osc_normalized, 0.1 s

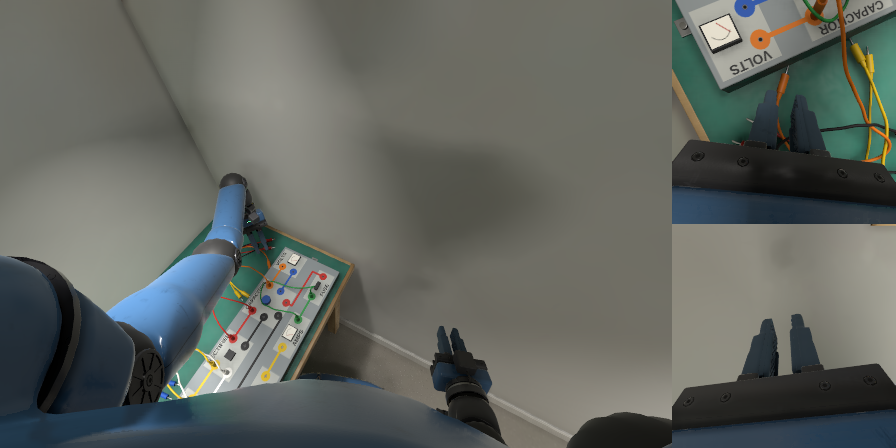R 284 -215 215, 87 0 -49, 0 100 0, 18. L 511 331 72, -43 -33 -84, -61 80 0, 18. Base. Camera 101 12 861, 57 9 -82, 16 -99 0

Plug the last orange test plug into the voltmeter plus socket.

[0.001, 0.001, -0.014, 0.000, 0.000, 0.000, 0.61, 0.000, 0.000, -0.015, 0.000, 0.000, 0.000, 0.61, 0.000, 0.000, 0.000]
